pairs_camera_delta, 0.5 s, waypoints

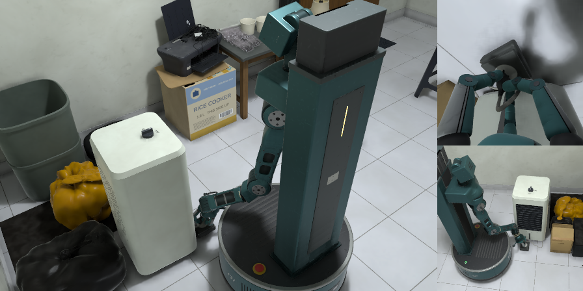R -69 356 1863, -23 67 70, -42 58 -70, 20, tips 0 -24 152, -5 -3 138, -22 13 152. Camera 1525, -4 -77 -64

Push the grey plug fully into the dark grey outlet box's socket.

position x=+2 y=+12 z=+8 rotation rx=-0.4 ry=+0.3 rz=-0.4 grip=-15 thumb thumb_x=-1 thumb_y=+29 thumb_z=-15 index index_x=-4 index_y=-2 index_z=-3 middle middle_x=+36 middle_y=-18 middle_z=-25
